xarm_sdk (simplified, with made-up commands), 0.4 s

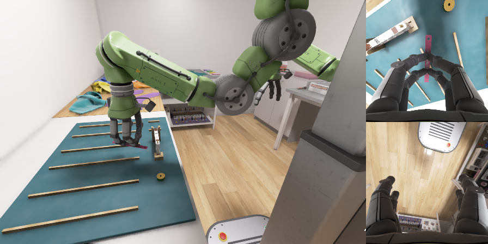R 332 -71 136, 0 0 -100, -28 96 0, 126, tips 18 -74 147, 18 74 147, -18 74 147, -18 -74 147. L 138 524 91, 0 1 -100, -90 43 0, 0, tips 18 6 145, 18 -7 145, -18 -7 146, -18 8 146. Base. Camera -317 451 370, 88 -18 -44, -19 -98 2
right.set_servo_cartesian([332.1, -70.5, 136.0, 180.0, -0.1, -163.7])
right.set_gripper_position(850)
right.move_thumb(18.4, -73.8, 146.7)
right.move_index(18.4, 73.7, 146.7)
right.move_middle(-18.4, 73.7, 146.7)
right.move_ring(-18.4, -73.7, 146.7)
left.set_servo_cartesian([137.6, 524.0, 90.9, 179.7, 0.2, -115.3])
left.set_gripper_position(0)
left.move_thumb(18.4, 6.0, 145.4)
left.move_index(18.4, -6.6, 145.4)
left.move_middle(-18.4, -7.0, 145.5)
left.move_ring(-18.4, 8.2, 146.1)
base.move(0.0, 0.0, 0.0)

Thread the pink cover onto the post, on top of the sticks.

right.set_servo_cartesian([332.0, -70.6, 136.1, 179.8, -0.1, -163.7])
left.set_servo_cartesian([176.3, 473.6, 102.6, 180.3, 0.0, -162.3])
left.move_thumb(18.4, -2.9, 141.2)
left.move_index(18.4, 8.3, 137.4)
left.move_middle(-18.4, 7.9, 137.6)
left.move_ring(-18.4, -8.0, 137.9)
base.move(-0.2, 0.0, 0.0)
